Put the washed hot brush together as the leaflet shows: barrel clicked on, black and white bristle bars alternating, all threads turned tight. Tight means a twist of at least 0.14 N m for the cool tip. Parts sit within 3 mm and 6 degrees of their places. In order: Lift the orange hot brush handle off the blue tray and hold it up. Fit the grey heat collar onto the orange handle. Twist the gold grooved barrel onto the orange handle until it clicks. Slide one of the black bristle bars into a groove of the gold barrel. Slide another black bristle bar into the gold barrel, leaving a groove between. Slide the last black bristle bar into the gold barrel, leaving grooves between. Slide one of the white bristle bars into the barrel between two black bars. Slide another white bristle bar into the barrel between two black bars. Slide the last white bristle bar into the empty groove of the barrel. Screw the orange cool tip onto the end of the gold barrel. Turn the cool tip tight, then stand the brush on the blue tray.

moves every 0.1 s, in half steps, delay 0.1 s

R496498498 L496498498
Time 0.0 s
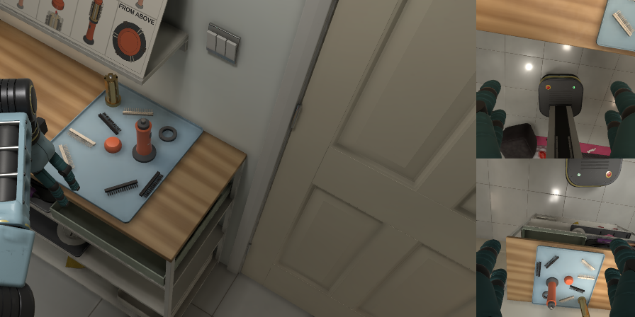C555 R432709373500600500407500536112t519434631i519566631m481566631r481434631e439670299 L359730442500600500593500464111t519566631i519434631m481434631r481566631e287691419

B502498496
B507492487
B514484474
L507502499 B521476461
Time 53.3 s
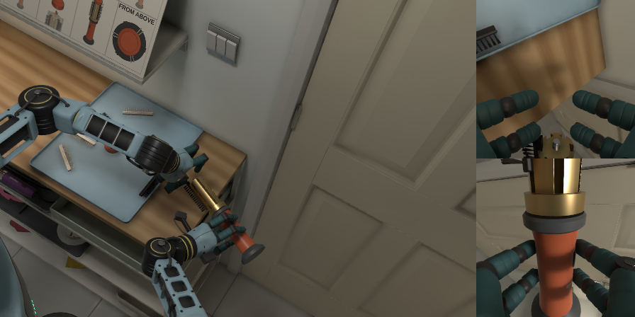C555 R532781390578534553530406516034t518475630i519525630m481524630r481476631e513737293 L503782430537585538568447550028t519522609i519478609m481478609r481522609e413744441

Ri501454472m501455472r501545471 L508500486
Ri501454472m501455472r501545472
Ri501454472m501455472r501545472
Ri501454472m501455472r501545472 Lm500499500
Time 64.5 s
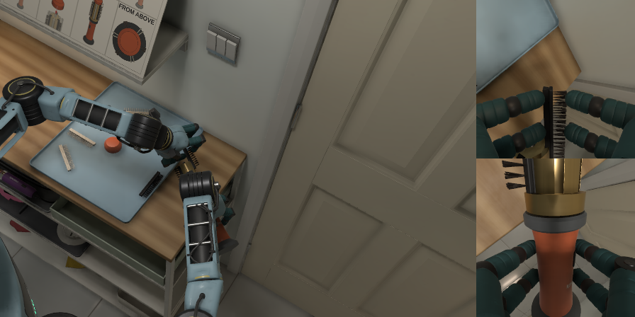C555 R518780396521596518586473542034t518475630i519525630m481524630r481476631e508731309 L501771443547579541575440529017t519516609i519483608m481483608r481516608e404741445

Ri502454472m502455472r502545472 Lt500504500i500496500m500496500r500504500
Ri502454472m502455472r502545472 Lt500504500i500496500m500496499r500505499
Ri502454472m502455472r502545472 Lt500504500i500498500
Ri502454472m502455472r502545472 Li500499500m500498500r500502500
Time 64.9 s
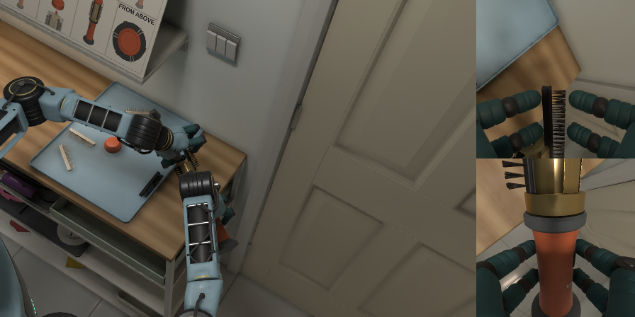C555 R518780396521596518586473542034t518475630i519525630m481524630r481476631e508731309 L501772443547579541575440529025t519520609i519479609m481479608r481521608e404741445

Ri502454472m502455472r502545472
Ri502454472m502455472r502545472 L493496506r500501501
Ri502454472m502455472r502545472 L487494520
Ri502454472m502455472r502545472 L478490536m500500501
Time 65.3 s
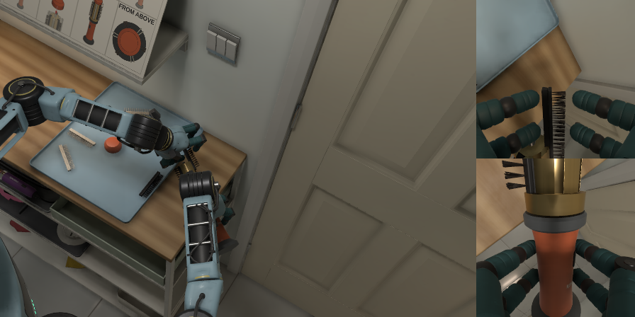C555 R518780396521596518586473542034t518475630i519525630m481524630r481476631e508731309 L500771444547579541575440529027t519522609i519478609m481478608r481522609e403741446

Ri502454472m502455472r502545472 L471488548i500499500
Ri502454472m502455472r502545472 L468488554e462488512
Ri502454472m502455472r502545472 L469488552
R499494497i502454472m502455472r502545472 L467500536
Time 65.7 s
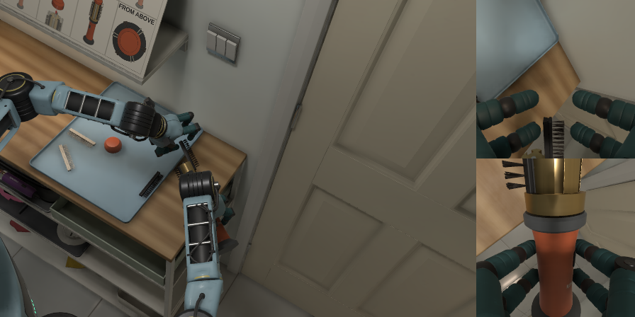C555 R518780396521596518586473542034t518475630i519525630m481524630r481476631e508731309 L495770452547579540575440529028t519522609i519477609m481478609r481522609e396740448

Ri502454472m502455472r502545472 L460520513501498498500
Ri502454472m503455472r502545472 L465530489
Ri503454472m503455472r503545472 L482526475
Ri503454472m503455472r503545472 L502516464
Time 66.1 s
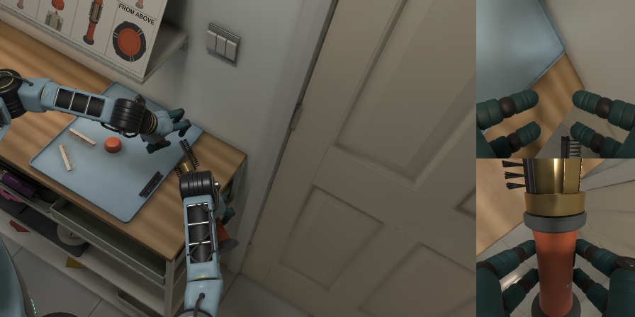C555 R518780396521596518586473542034t518475630i519525630m481524630r481476631e508731309 L490774453547578541574440530028t519522609i519477609m481478609r481522609e390741449

Ri503454472m503455472r503545472 L517510455
Ri503454472m503455472r503545472 L523506451
Ri503454472m503455472r503545472 L525506447
Ri503454472m503455472r503545472 L523506451
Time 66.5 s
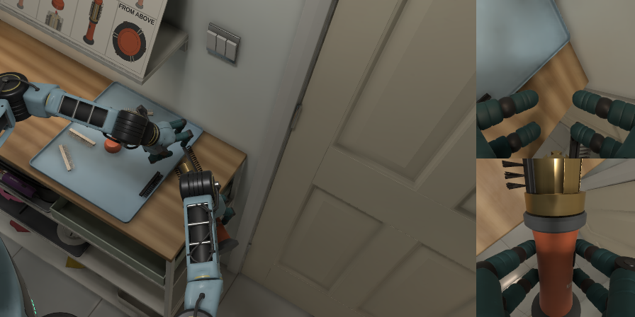C555 R518780396521596518586473542034t518475630i519525630m481524630r481476631e508731309 L494775446547578541574440530028t519522609i519477609m481478609r481522609e396742448

Ri503454472m503455472r503545472 L522506455
Ri503454472m503455472r503545472 L518504462
Ri503454472m503455472r503545472 L513502469
Ri503454472m503455472r503545472 L507500479
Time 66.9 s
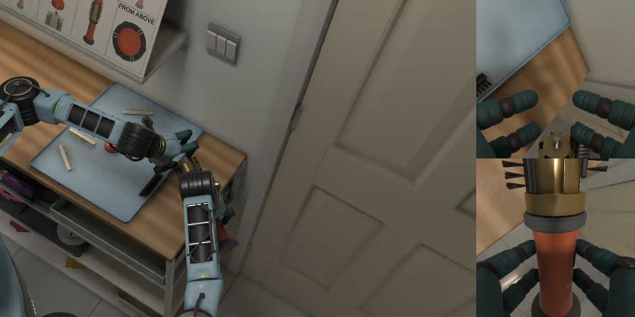C555 R518780396521596518586473542034t518475630i519525630m481524630r481476631e508731309 L497776440547578541574440530028t519522609i519477609m481478609r481522609e401743446

Ri503454472m503455472r503545472 L503500488
Ri503454472m503455472r503545472
Ri503454472m503455472r503545472
Ri503454472m503455472r503545472
Ri503454472m503455472r503545472
Ri503454472m503455472r503545472 Lt500505502i500496502m500496502r500505502
Ri503454472m503455472r503545472 L496498498t500516513i500483515m500482514r500520515
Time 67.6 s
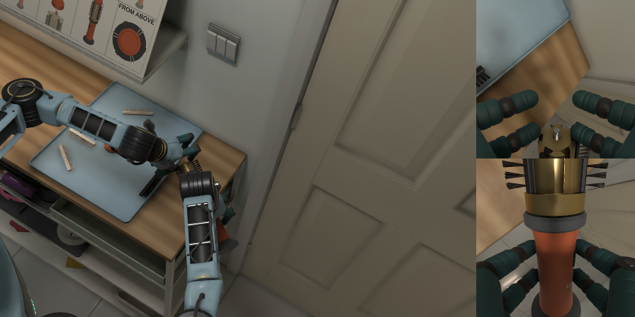C555 R518780396521596518586473542034t518475630i519525630m481524630r481476631e508731309 L498777438547578541574440530029t519522609i519477609m481478609r481523609e402743446

Ri503454471m503455472r503545471 L495496502t500524521i500471522m500471522r500538522
Ri503454471m503455472r503545471 L491494505t500536518i500464518m500463518r500545515
Ri503454472m503455472r503545472 L489492511t500525509i500476509m500475509r500525507
Ri503454472m503455472r503545472 L487490516i500484502m500484502
